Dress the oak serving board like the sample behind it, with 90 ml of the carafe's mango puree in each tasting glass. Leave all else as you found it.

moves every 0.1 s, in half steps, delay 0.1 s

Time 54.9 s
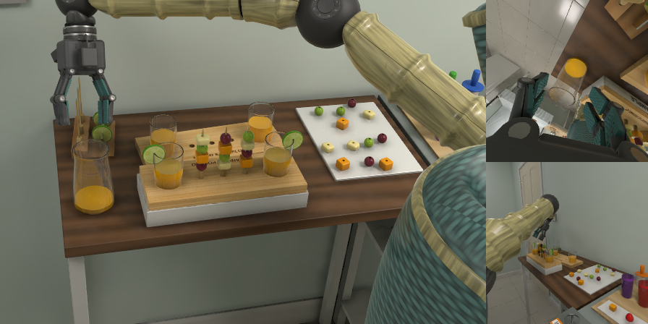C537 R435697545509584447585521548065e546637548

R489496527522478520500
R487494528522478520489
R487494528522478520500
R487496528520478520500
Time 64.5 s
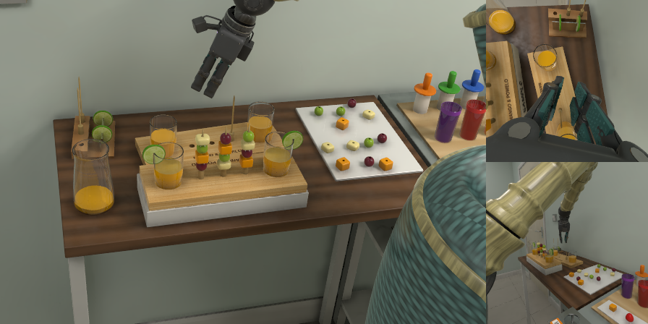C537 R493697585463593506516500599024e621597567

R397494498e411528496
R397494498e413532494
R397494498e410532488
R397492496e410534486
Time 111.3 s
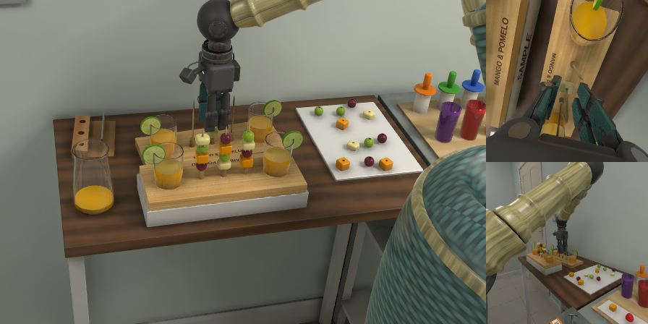C537 R498715581500600500465500594032e608609573

R541414509500508500500e555464488
R560432513500510498500e567468490
R578458515500512498500e578474495
R592484514500514500500e586480498
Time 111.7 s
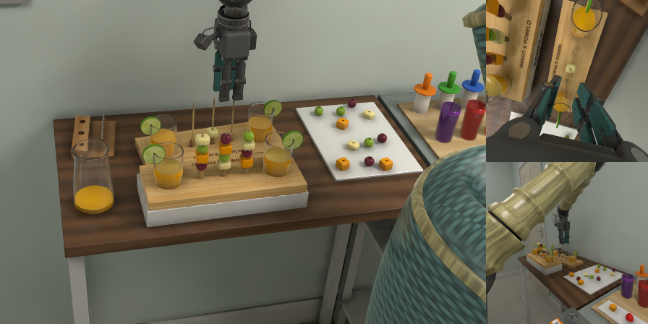C537 R506697583500600500470500595032e620601571

R600504509500516500500e591486500
R603516502500518498500e590492498
R602526494500518498500
R601532488498518498500
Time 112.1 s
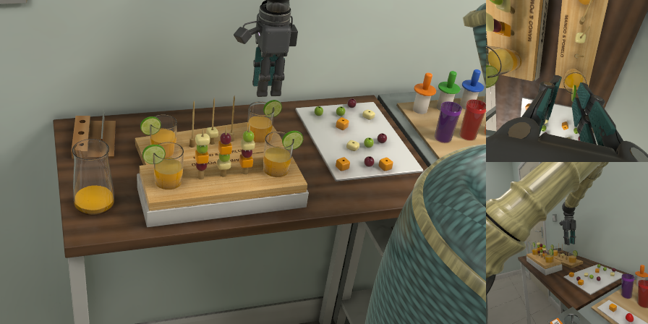C537 R528697586499600500482499598032e641598570

R601534482498516498500
R598538479500516498500e582504493
R596542475500518498500e579506491
R594542473500518500500e577506487
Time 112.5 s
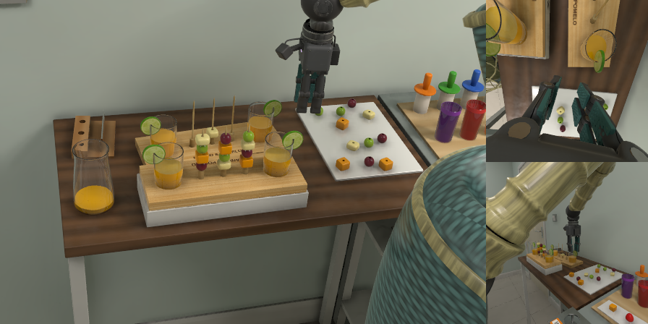C537 R550704582500600500495500600032e660598569

R593542471500516498500e575508487
R591544471500516498500e573512486
R586542474500516498500e569514486
R574536475500514498500
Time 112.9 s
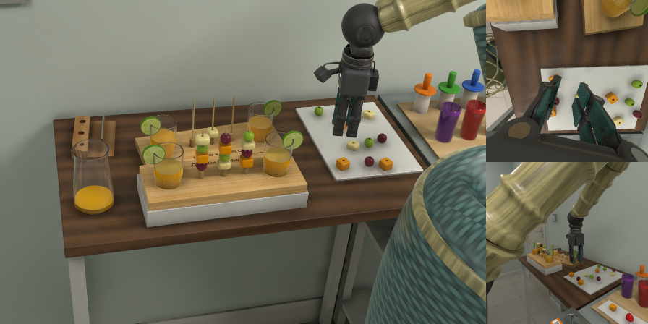C537 R571714576499600500508500600032e677600566

R554530482500510498500
R535524488500506498495
R517516494
R506512497
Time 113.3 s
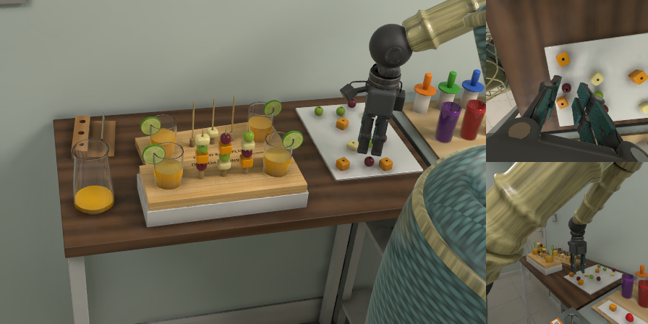C537 R584721573500600500517500599027e687602563

hold
hold
hold
hold
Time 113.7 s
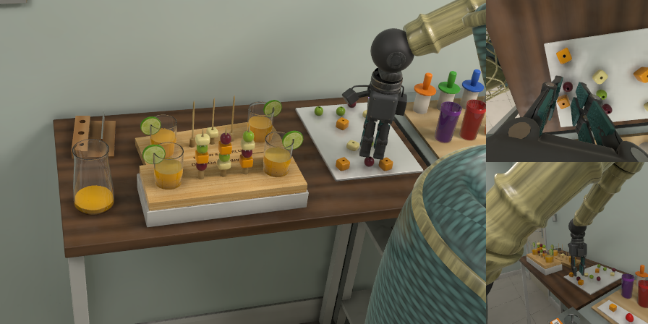C537 R585723572500600500517500599027e687602564

R498508500
R498518502
R498528502e490512515
R498536502
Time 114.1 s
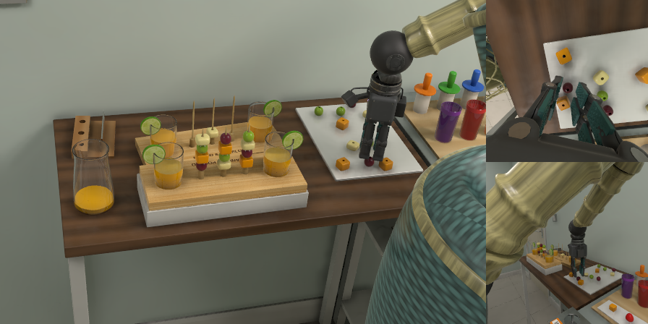C537 R585725573500600500517500599027e686603564

R500532500
R500522500
hold
hold
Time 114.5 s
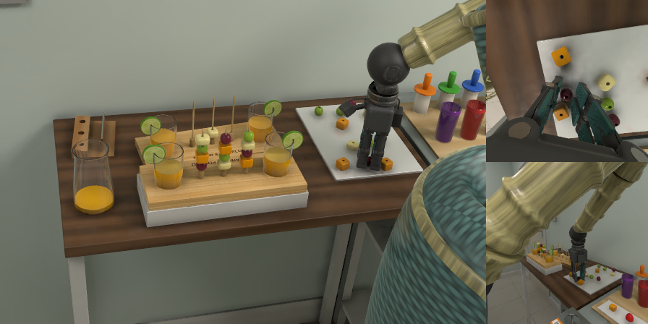C537 R585731573500600500517500599027e683605568

hold
R498500500500500500482
hold
hold
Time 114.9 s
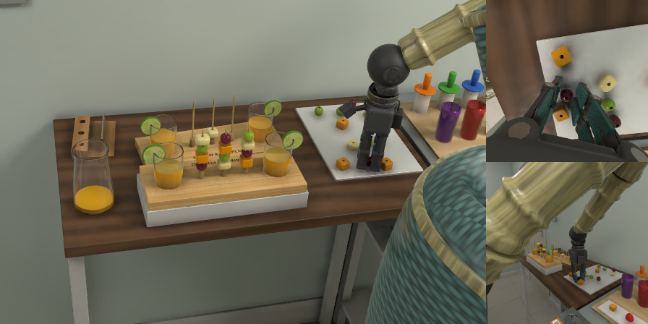C537 R585732573500600500517500599026e683605568

hold
hold
R500500498500500500494
hold
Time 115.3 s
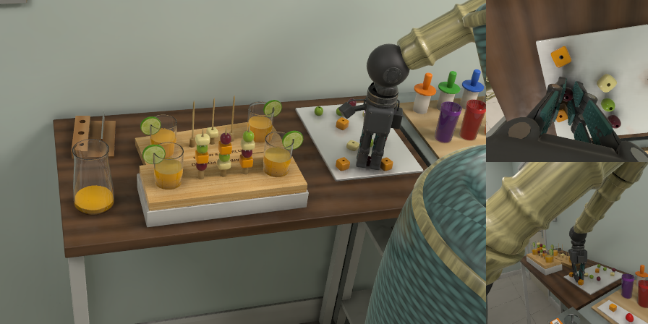C537 R585732573500600500517500599014e683605568

hold
hold
R500492500
R498484500
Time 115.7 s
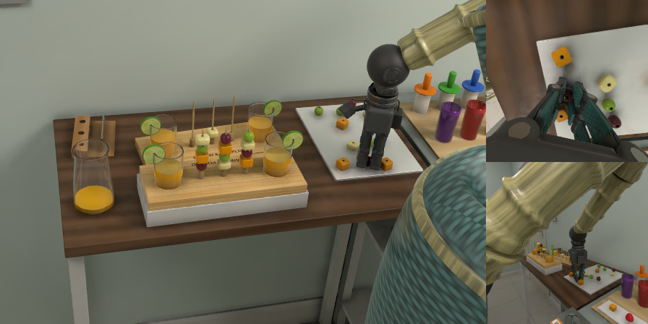C537 R585732573500600500517500599014e683605568

R494474501
R484466502500496500500
R464460504500492500500e486492500
R447458508500490500500e466490506
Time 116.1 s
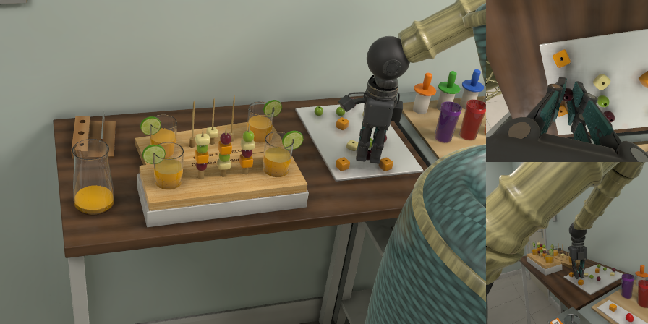C537 R583726573500600500515500599014e684603566

R429460512500486500500e449486508
R417458514500484500500e437488511
R411456514500484500500
R409458514500482502500
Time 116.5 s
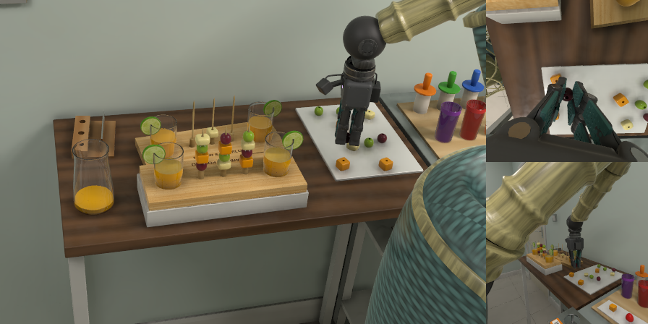C537 R568717576501600500506500600014e672600568

R409460514500482502500
R409460514500482502500e431498512
R409462514500482502500e431502512
R407464515500482502500e426502508
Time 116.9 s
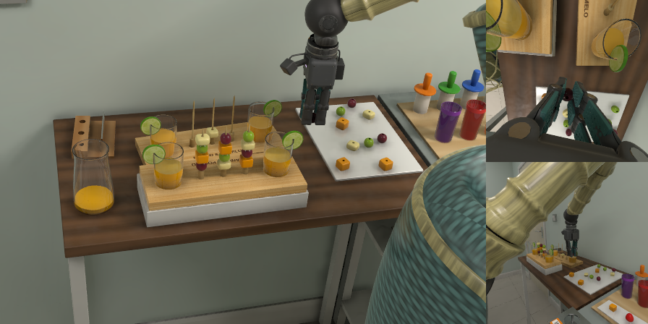C537 R548708579501600500492500600014e656598570

R407466515500482500500e424504507
R407470515500482500500e422508507
R407474515500482502500e424510507
R409478516502484502500e426512504
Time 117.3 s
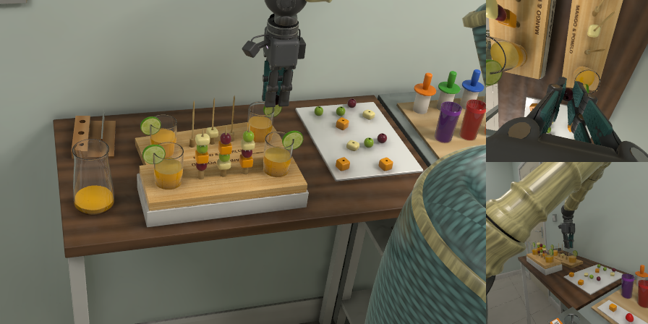C537 R527700582501600499478501597014e639599571

R421482513502486502500
R437488509500488502500
R460492507500492502500
R478498503
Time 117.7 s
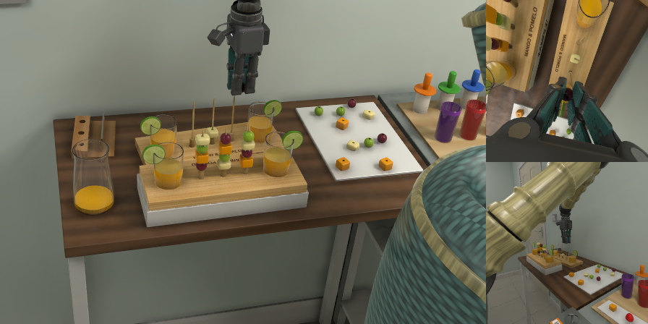C537 R510696585500600499467501594014e624602572

R490498501
hold
hold
hold
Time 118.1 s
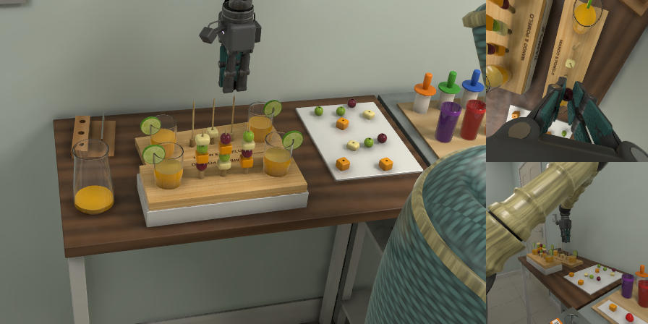C537 R507696585500600500465500594014e621602572

hold
R500500498
hold
hold
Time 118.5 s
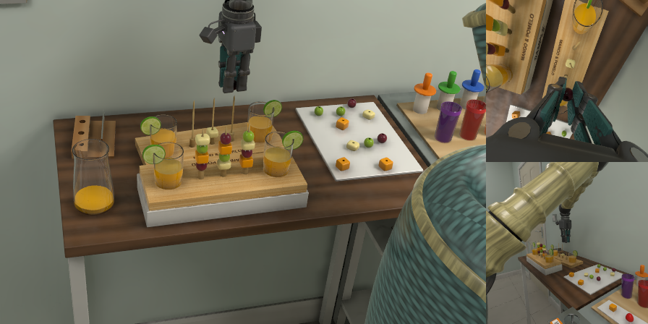C537 R507696585500600500466500594014e621602572

R506504499
R510508499
R506512499
R502514500
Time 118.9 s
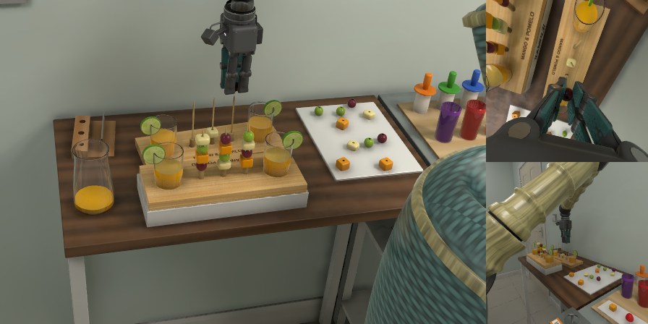C537 R508697585500600500466500594014e622602572

R500516498
R500518498
R500530500
R500544500e491518513
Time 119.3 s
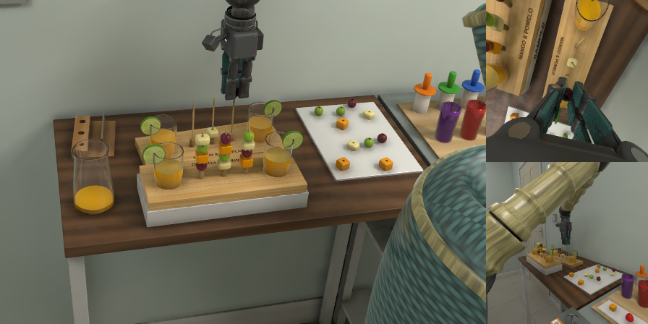C537 R508700585500600500466500594014e622603573

R500560500e488524516
R500568500e484526516
R500572500e483526514
R500570500e481526514
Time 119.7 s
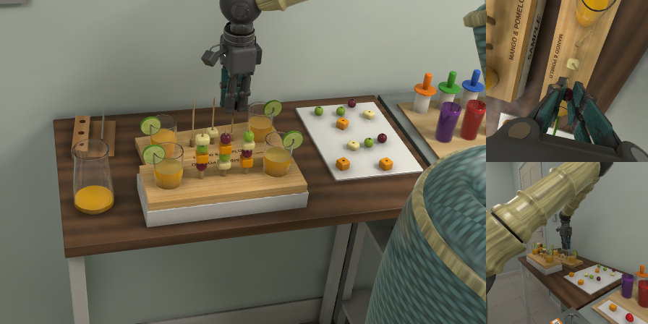C537 R508709585500600500466500594014e619607575

R500564500e483524512
R502558500e485522512
R502544500e489518509
R500530498
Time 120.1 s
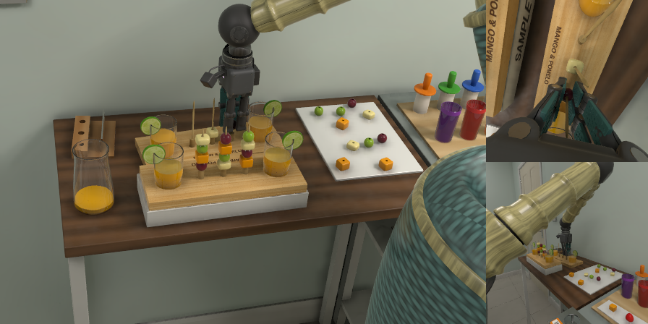C537 R508722585500600500466500594014e616611578

R500520498
hold
hold
R500510500
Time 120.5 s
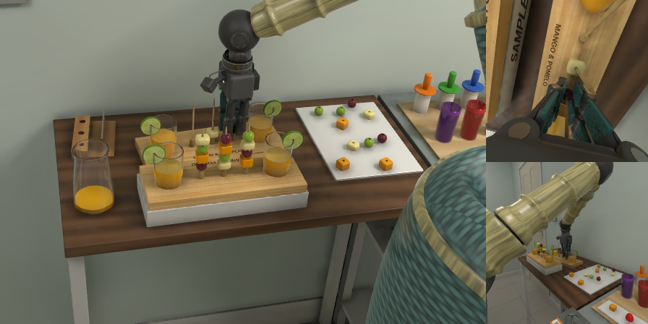C537 R508724585499600500466500594014e615612578

R500500500500498498517
hold
R500498498500500500500
hold
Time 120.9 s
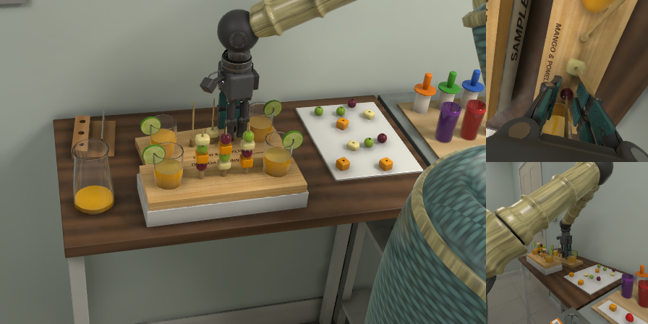C537 R508724585500600500465500594032e615612578

hold
hold
R500492500
R500480500
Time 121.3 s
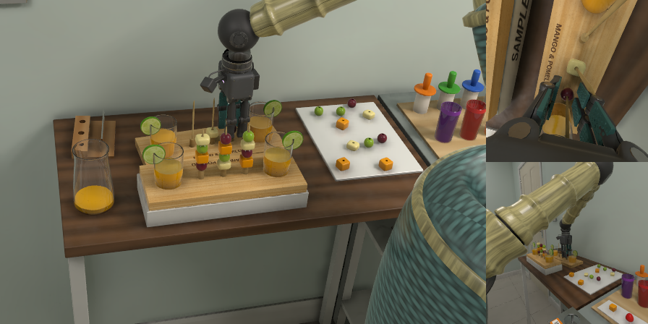C537 R508724585500600500465500594031e615612578

R502458500
R506438501500498500500e525482493
R519424506500496500500
R536422514500492500500
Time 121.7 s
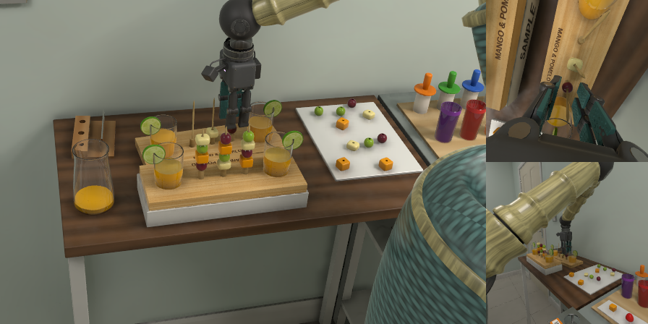C537 R509715585500600500464500593031e619609576

R555434522500488500500
R573454526500484500500e583496507
R586480532500480500500e594512515
R595500537500478498500
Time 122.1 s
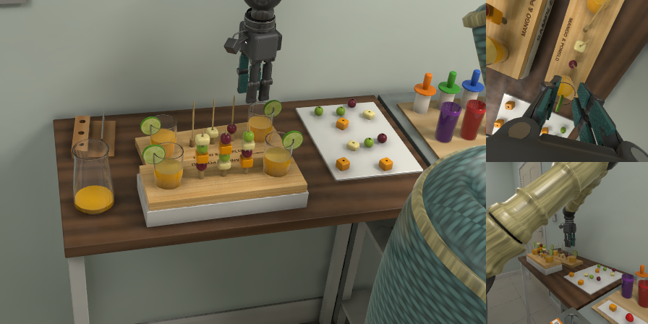C537 R520701590500600500456500590031e634605576

R597516537498476498500
R595524535500476498500e592532516
R594532533500476498500
R592538534500476500500
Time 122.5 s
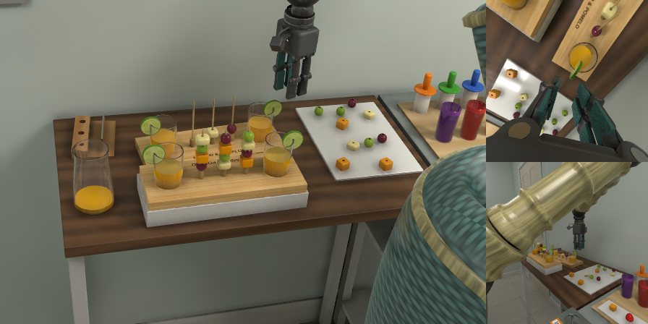C537 R542703598500600500441500581031e655610579

R588544532500478500500
R584548531500478498500e575546507
R576548530500480498500e567548508
R565546525500482500500e557540504
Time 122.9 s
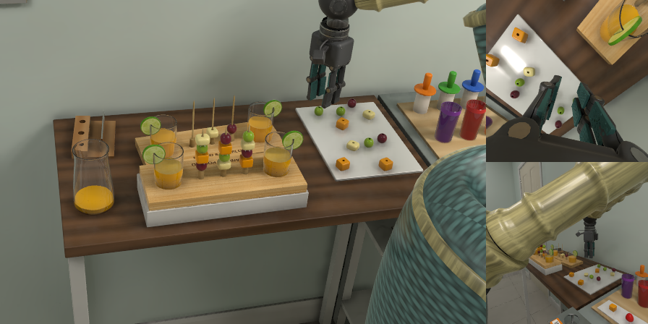C537 R561713606500600500428500569031e674619581

R548536517500486500500e538528502
R529526511500492498500e522520501
R513518505e508512503
R504512502
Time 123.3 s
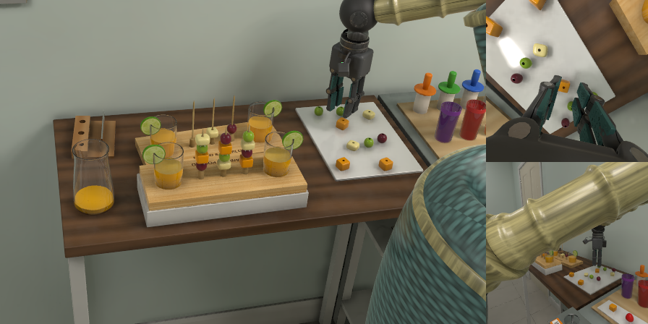C537 R573721610500600499421500561031e684626581

R500504500502500500500
hold
hold
hold
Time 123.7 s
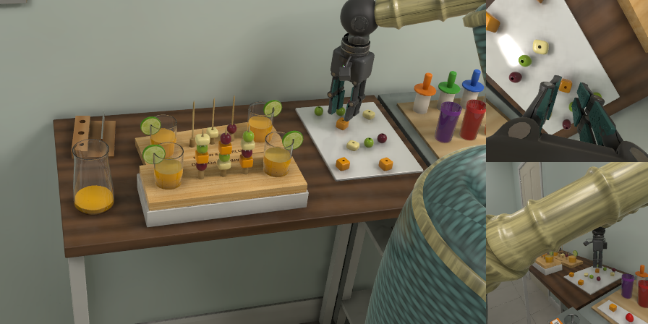C537 R573723611500600500421500561031e684627582

hold
hold
hold
R498498496
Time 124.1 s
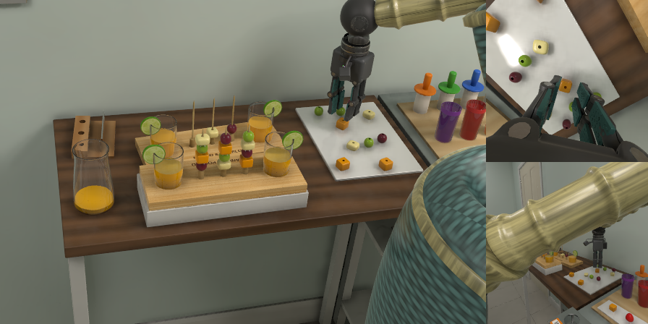C537 R573723611500600500421500561031e684627582

hold
hold
R500500500
hold
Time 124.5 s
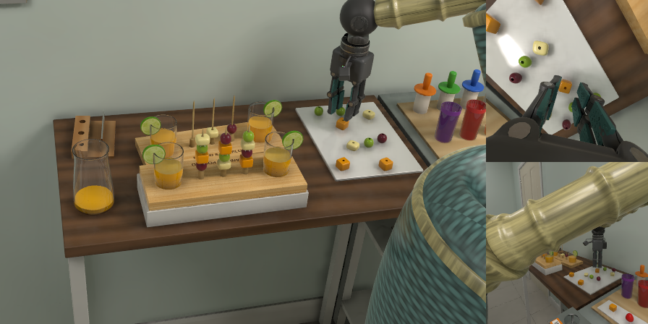C537 R573723610500600500421500561031e684627582

R500504498
R500512496
R502522496
R502534496
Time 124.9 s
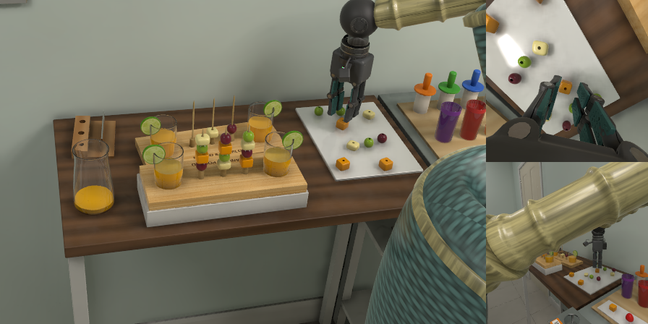C537 R573724610500600500421500561031e684627582

R502536496
R500528496
R500516498
hold
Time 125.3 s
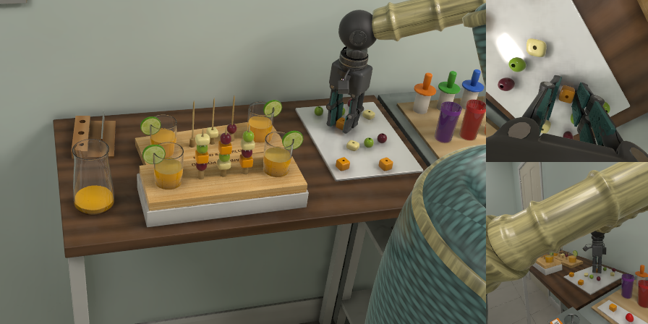C537 R574731609500600500420500561031e682629583

hold
R500498500500500500483
hold
hold
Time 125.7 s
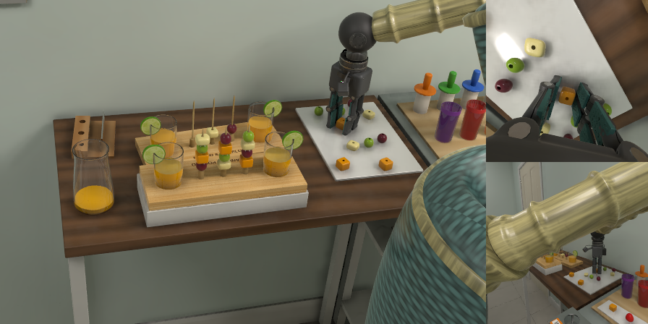C537 R574732609500600500421500561028e682629583

hold
hold
hold
R498492498
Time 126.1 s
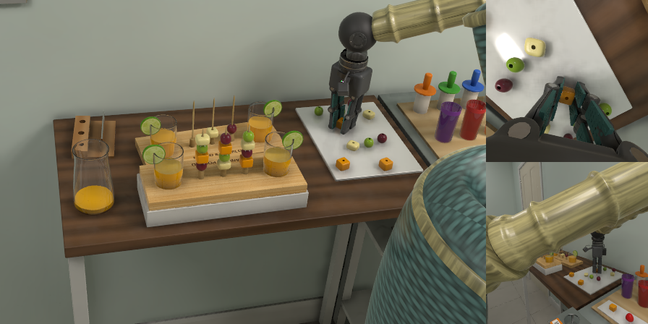C537 R574732609500600500421500561021e682629583

R498482498e504500498
R492470497500502500500e502494496
R481460492500504500500e491484495
R462454486500506500500
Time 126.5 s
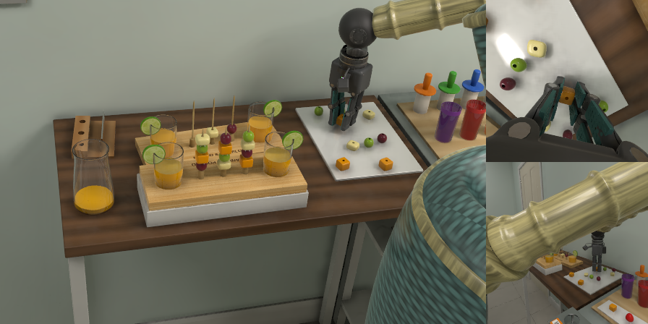C537 R573728609500600500421500561021e683628583

R445450480500510500500
R431448474500514500500
R420446471500516500500e431460498
R414446470500516500500e425462497
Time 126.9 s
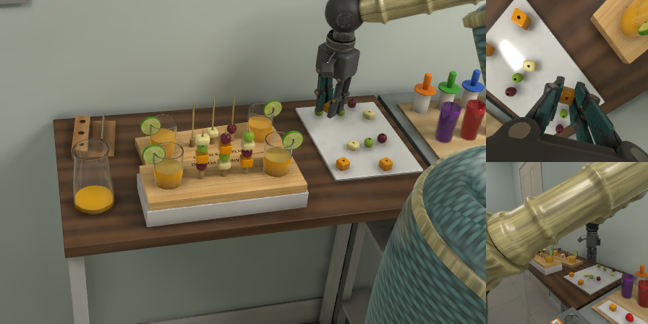C537 R562718605500600500426500567021e673620582

R412450468500516500500e423462493
R412452468500516500500e420464491
R410456468500516500500e418466487
R408462466500518502500e416470485
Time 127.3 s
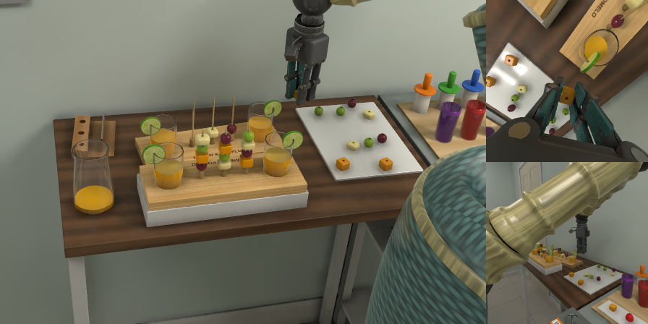C537 R543706598501600500435500576021e656612580

R408466466500518502500e416474485
R406468467500516502500e414476484
R406474467500516500500e411480480
R403478465500516500500e409486478
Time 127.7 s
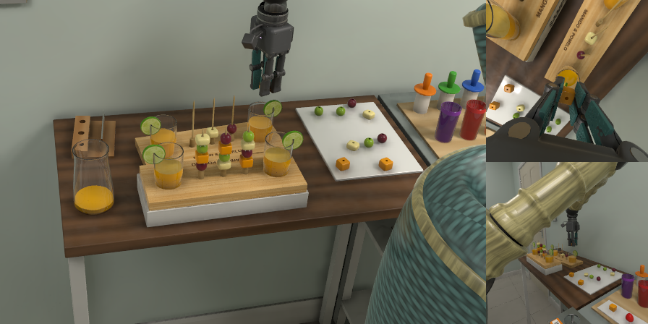C537 R522698591500600500445500584021e636606577

R403480465500518502500e411490478
R405486465500518502500e411492476
R408490466500516502500e412496474
R418492471500512502500e425502476
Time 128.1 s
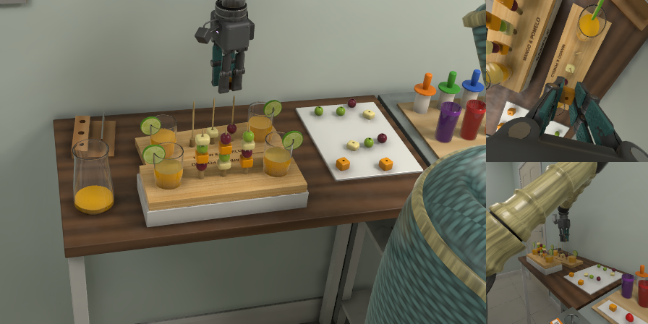C537 R501694583500600499457501590021e616603571

R435494475502510500500e439504481
R458498485500508500500e460504488
R477498493500504502500
R492498497
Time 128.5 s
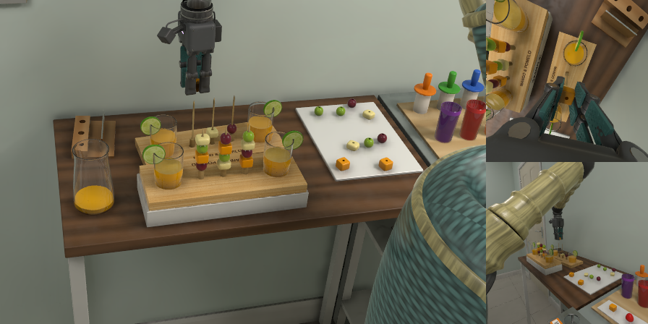C537 R486693578501600500465501594021e602604567

R498498498
hold
hold
hold
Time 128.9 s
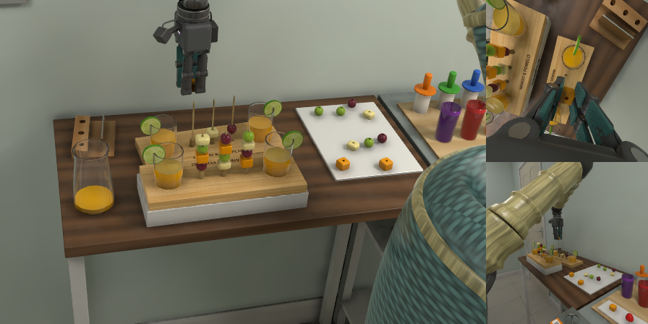C537 R485693577500600500465500594021e601604566

hold
hold
R502500500
R502500502
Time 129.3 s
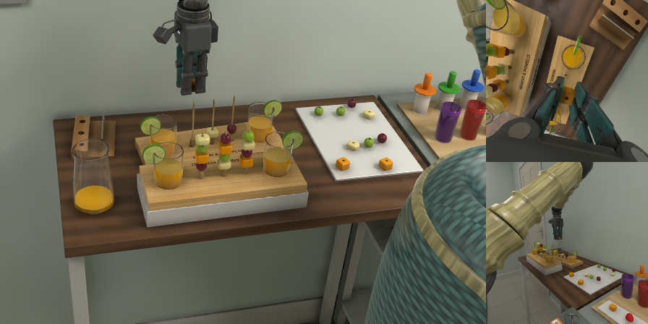C537 R485693577500600500465500594021e601604566

hold
hold
hold
R506510499
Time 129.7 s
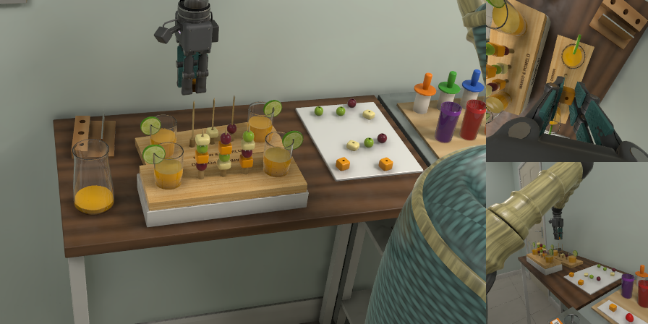C537 R485693577500600500465500594021e601604567

R510520499
R508524499
R502524500
R500522500
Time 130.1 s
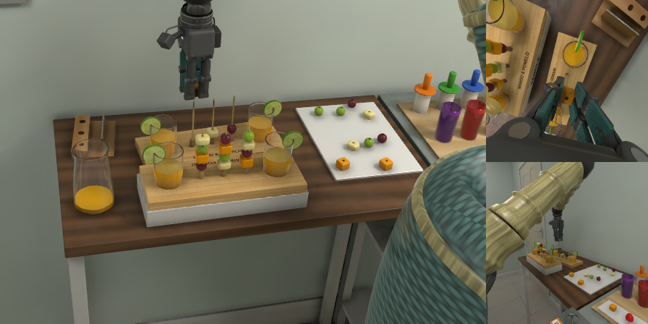C537 R487697577500600500465500594021e602604567

R500520498
R500530498
R500542498e491518511
R500560500e490526515
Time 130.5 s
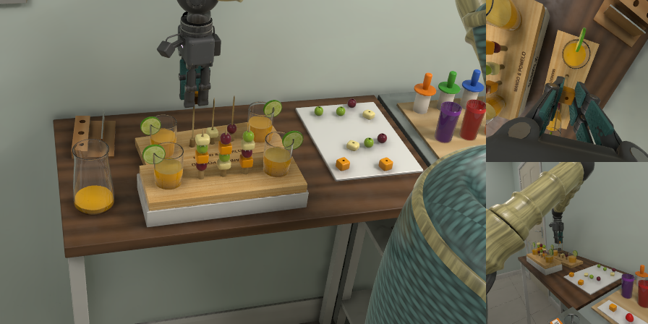C537 R487701577500600500465500594021e601605568

R500574502e485528514
R500576500e483530514
R500574500
R500570502
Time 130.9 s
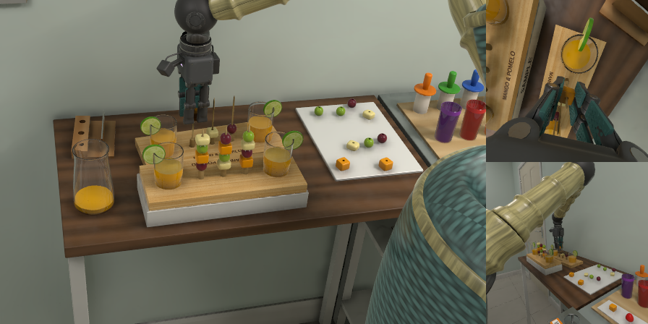C537 R486713577500600500465500594021e598610571

R502564502
R502550500
R502536500
hold
